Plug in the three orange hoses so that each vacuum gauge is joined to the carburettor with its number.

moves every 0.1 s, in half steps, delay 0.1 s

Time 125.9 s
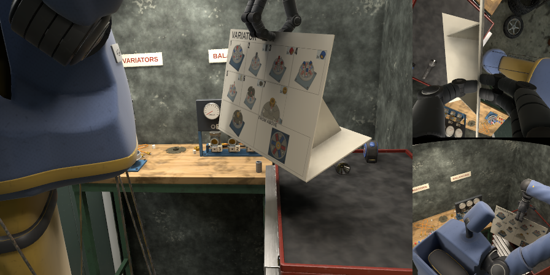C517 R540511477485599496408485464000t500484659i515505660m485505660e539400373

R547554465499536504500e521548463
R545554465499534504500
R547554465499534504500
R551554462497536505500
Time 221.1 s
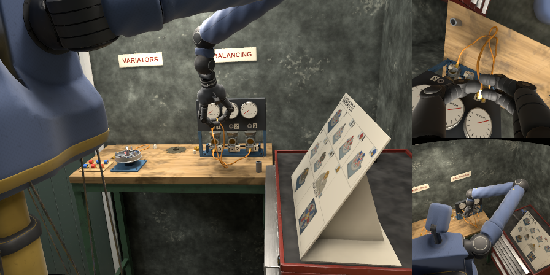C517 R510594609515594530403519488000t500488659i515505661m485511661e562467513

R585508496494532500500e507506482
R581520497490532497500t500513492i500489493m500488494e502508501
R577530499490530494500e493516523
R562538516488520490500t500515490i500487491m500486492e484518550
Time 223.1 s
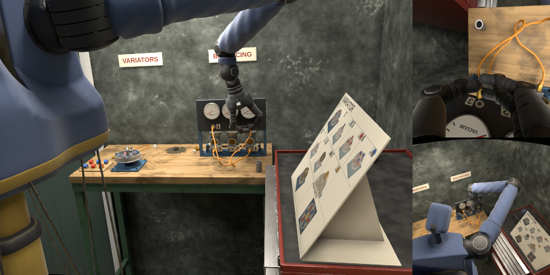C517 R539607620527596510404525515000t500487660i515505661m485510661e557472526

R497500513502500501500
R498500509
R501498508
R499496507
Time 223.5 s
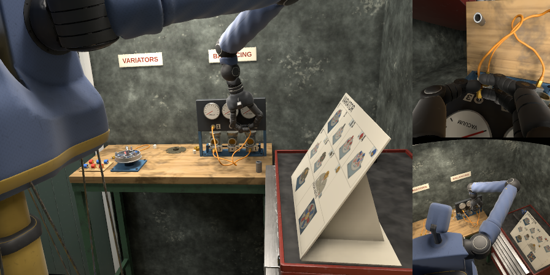C517 R539607623526596511404524515000t500487660i515505661m485510661e556473527

Rt500514491m500488493
Rt500516490i500487492m500486492
Rt500518487i500485490m500484490
Rt500520486i500483489m500482489
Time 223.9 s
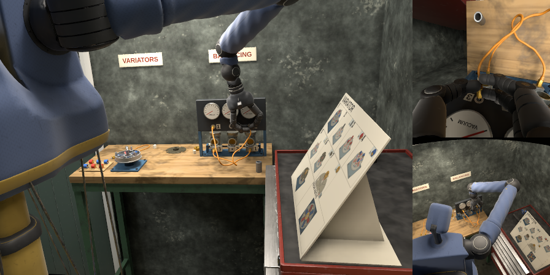C517 R539607623526596511404524515000t500487660i515505661m485511661e556473528

R497492503t500523483i500481487m500479487
R496486505t500524482i500480486m500478486
R496486507
R498492512t500524481
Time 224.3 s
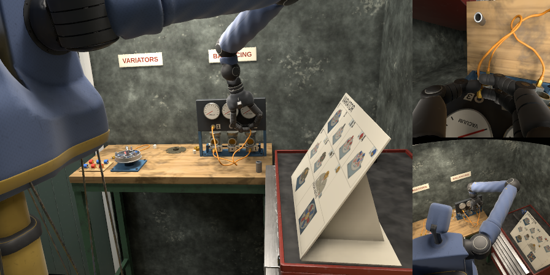C517 R539607623526596510404524515000t500488660i515505661m485510662e556473528

R499494517
R499492520
R498488522
R498482524
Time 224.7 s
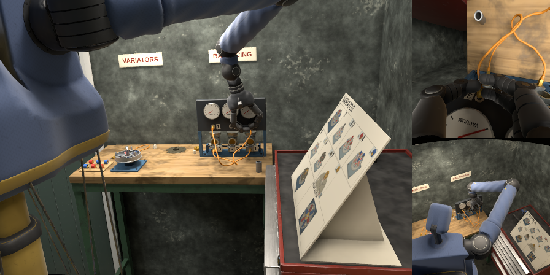C517 R540607624526596510404524515000t500488660i515505661m485510662e556473529

R498482524
R499490520
R499492520
hold
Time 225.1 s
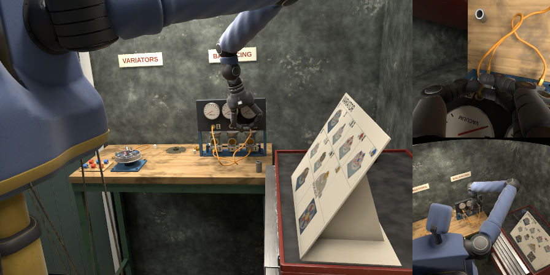C517 R540607625526596511404524514000t500488660i515505661m485511662e556473529

hold
R498494514
R498494509e497494503
R497494503e499496502
R495496496
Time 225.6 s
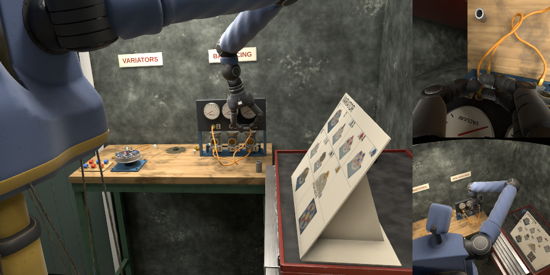C517 R540607625526596511404524514000t500488660i515505661m485510662e556473529

R495496496
hold
hold
R496496499
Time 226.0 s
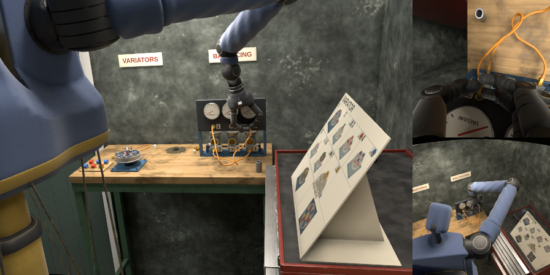C517 R540607625526596511404524514000t500488660i515504661m485510662e556472528

R497496500
Rt500517487i500488490m500486489
R497496500t500501496i500504496m500500495
Rt500491499i500516499m500510498
Rt500488500i500517500m500511499
Rt500488501i500515501m500512501
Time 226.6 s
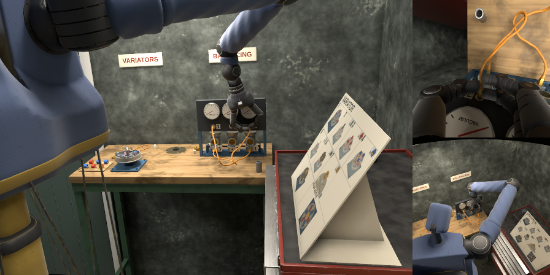C517 R540607625526596511404524514003t500486658i515510659m485513659e556473528

Rt500495500i500506500m500509500
Ri500501500m500506500
R494494500t500501500
R488474495
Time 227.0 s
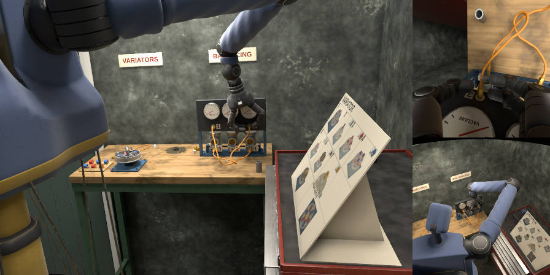C517 R540607625526596511404524515026t500476658i515523660m485524660e556472528

R484452491i500499500m500500501
R483446489m500499500
R485452490m500497500
R491472495m500496500
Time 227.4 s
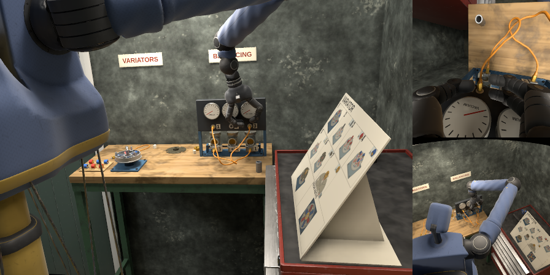C517 R538600623526596511404524515025t500476659i515522660m485526660e557468526

hold
R497498500
hold
R498500499e500500500
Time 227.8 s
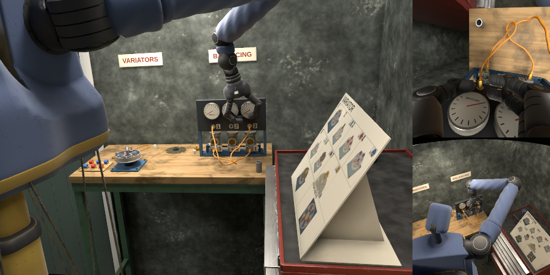C517 R537596623526596511404524515023t500476659i515522660m485522660e556467526

R503518503504498501500e505512494
R508534506507496504500
R510536506506496502500
R509530505
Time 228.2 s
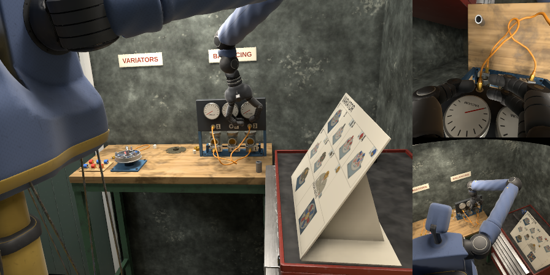C517 R538601624524596514404522515023t500476659i515522660m485522660e557469524

R505524504
R502518501
R498510499
hold
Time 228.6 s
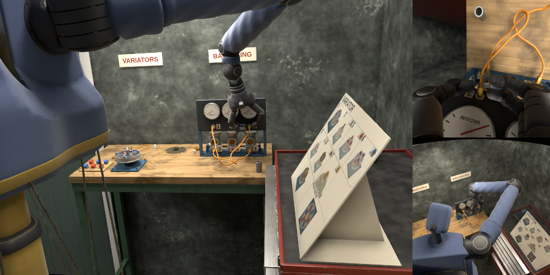C517 R540607625524596515403522514023t500476659i515522660m485522660e558473525

hold
Rt500503500i500496500m500496500
Rt500504500m500495500
Rt500504500i500496500m500495500
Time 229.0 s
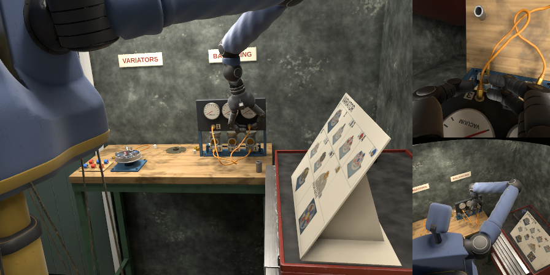C517 R540608625524596515403522514022t500477659i515521660m485521660e558474525

R497496500t500504500i500496501m500495500
Rt500503500i500496501m500495500
Rt500503500i500495500m500495500
Rt500504500i500495500m500495500
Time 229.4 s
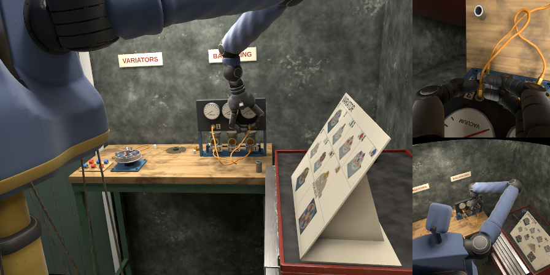C517 R540608625524596515403522514011t500482659i515516660m485515660e558474525

Rt500504500i500495500m500495500
Rt500504500i500495500m500500499
Rt500500499i500499499m500499499
Rt500502498i500498498m500496498
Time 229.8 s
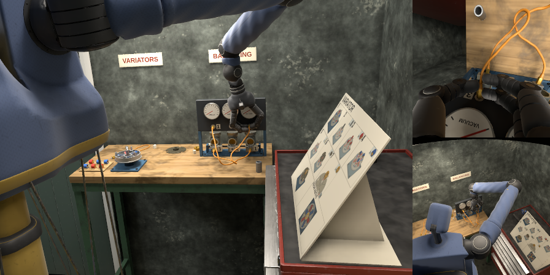C517 R540608625524596515403522514003t500485659i515510661m485512661e558474525

Rt500503498i500497498m500495498
hold
hold
Ri500498499
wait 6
R499494504
R499492510
R500492516
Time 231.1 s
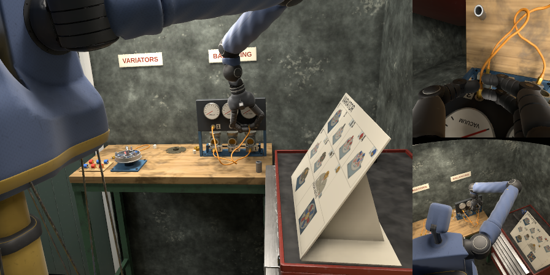C517 R540608625524596515403522514002t500486658i515510660m485511660e558474525

R500494518
R500498518
R501500517t500504498i500497498m500494498
R500500516t500502499i500498499m500495498
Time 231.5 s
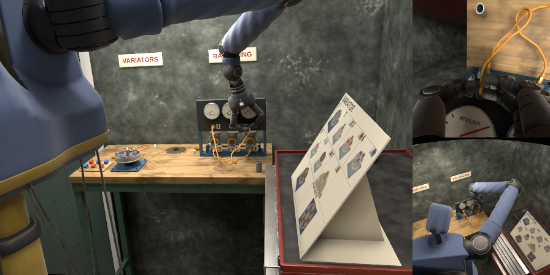C517 R540607626524596516403522513002t500486658i515510660m485512660e558474525

hold
hold
R501496517
R500494518
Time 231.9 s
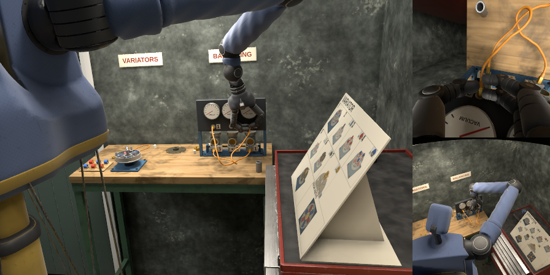C517 R540608626524596517403522512003t500486657i515510660m485512660e558474525

R502494520
R502492523
R502492525
R504494527
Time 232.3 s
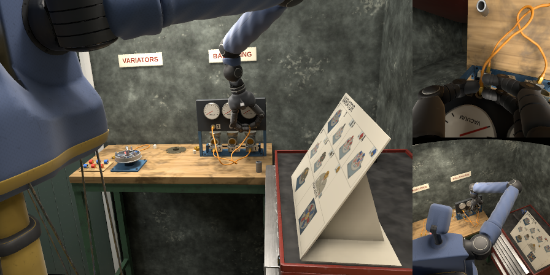C517 R541607627524595517403523511003t500486657i515510660m485512660e558474525

R502494525
hold
hold
R500496516e488498524
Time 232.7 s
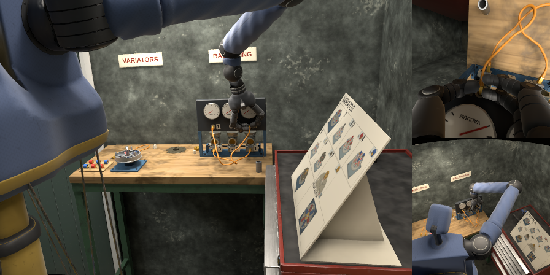C517 R541607627524595518403523509003t500486657i515511660m485512660e558474525

R499496507e491498516
R499496502e493502515
R497496500m500496498e493502515
R497496500t500501500i500500499m500499499
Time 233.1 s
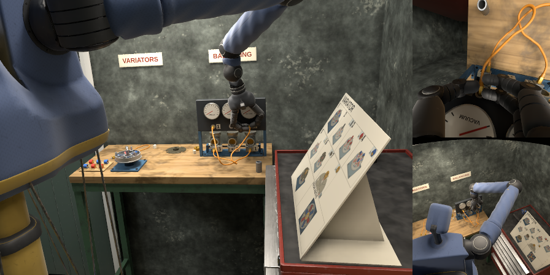C517 R541607627524595518403523510003t500485658i515511660m485511660e558474524

Rt500495500i500506500m500506499
Rt500492501i500510500m500510499
Rt500492501i500510501m500510500
Rm500509501
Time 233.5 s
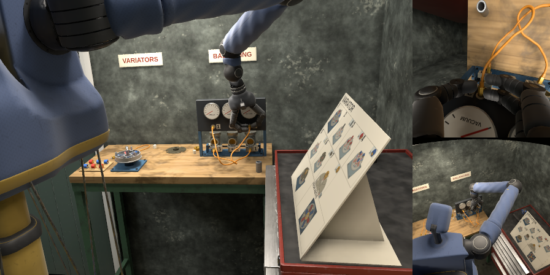C517 R541608626524596517403522512015t500480658i515517660m485517659e558473524

Rm500507501
Ri500501500m500506501
hold
R493492496
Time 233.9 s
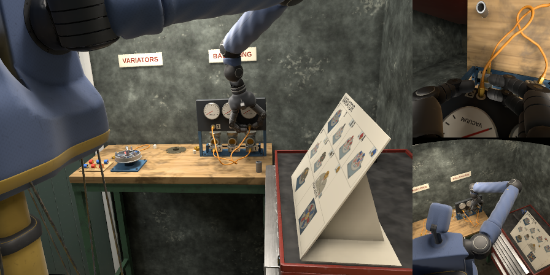C517 R541608626524596516403522512023t500477658i515522660m485523660e558473525

R491490489m500502500
hold
R497496495m500498500
Rm500497500
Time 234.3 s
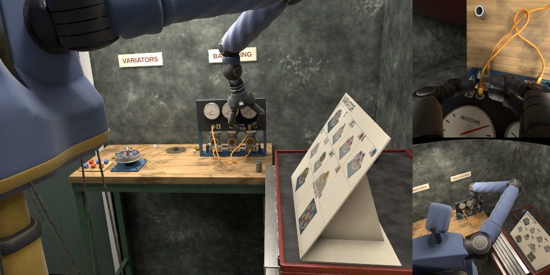C517 R540607625524596515403522513025t500477659i515522660m485525660e558473524

R497496497
Rm500498500
hold
hold
R497498497497502497500
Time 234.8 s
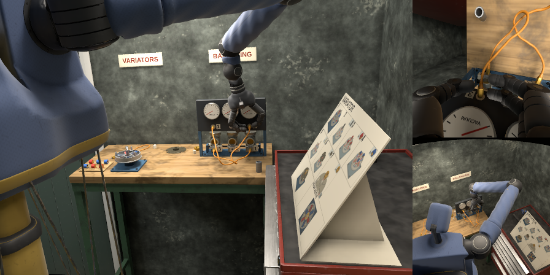C517 R540607624524596515403522514023t500477659i515522660m485522660e558473524

R495498496494502495500
hold
R496496499
hold
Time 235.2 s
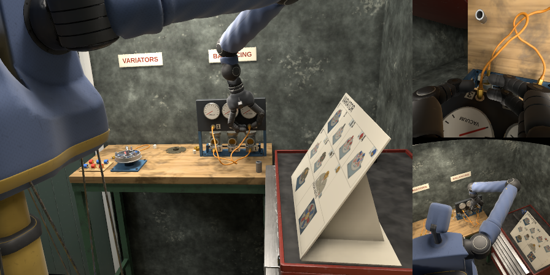C517 R540607624526596512404524514023t500477659i515522660m485522660e557472527

Rt500505500i500495500m500495500
hold
Ri500495500m500495500
Rt500503500i500495500m500495500
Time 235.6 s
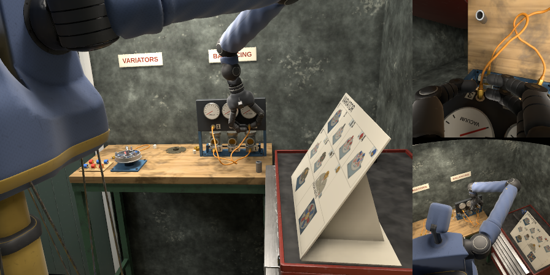C517 R540607624526596512404524514015t500481659i515518660m485518660e557472527

Rt500503500i500495500m500495500
Rt500503500i500495500m500495500
Rt500504500i500495500m500495500
Rt500504500i500495500m500495500
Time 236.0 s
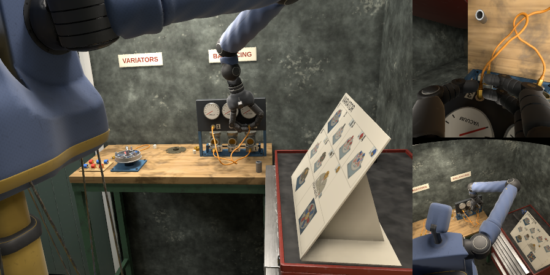C517 R540607624526596512404524514006t500484659i515512660m485513660e557472527

Rt500504500i500495500m500500499
Rt500501500
Rt500502498i500498499m500496498
Rt500503497i500497498m500494498
Rt500505497i500496497m500493498
